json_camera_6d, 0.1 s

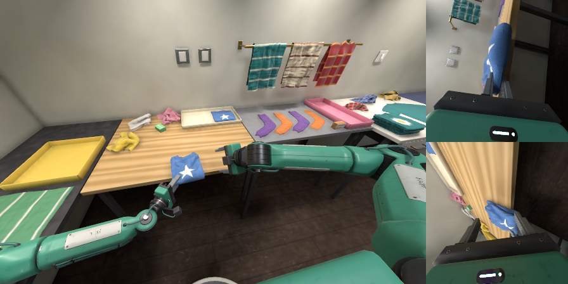R 32 81 618, -53 18 83, 19 98 -9, 79. L -162 173 658, 34 -53 77, 3 83 56, 14. Base. Head -12 38. Camera 1338, 0 -78 -62
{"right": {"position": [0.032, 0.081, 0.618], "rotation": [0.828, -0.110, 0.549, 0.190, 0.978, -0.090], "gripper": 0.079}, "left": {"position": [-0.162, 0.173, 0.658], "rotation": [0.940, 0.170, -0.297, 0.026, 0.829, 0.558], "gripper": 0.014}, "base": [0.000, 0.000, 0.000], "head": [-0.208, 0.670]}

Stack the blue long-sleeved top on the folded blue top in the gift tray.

{"right": {"position": [0.029, 0.097, 0.619], "rotation": [0.792, -0.163, 0.588, 0.178, 0.983, 0.032], "gripper": 0.079}, "left": {"position": [-0.162, 0.173, 0.658], "rotation": [0.940, 0.169, -0.297, 0.027, 0.830, 0.558], "gripper": 0.009}, "base": [0.000, 0.000, 0.000], "head": [-0.208, 0.670]}
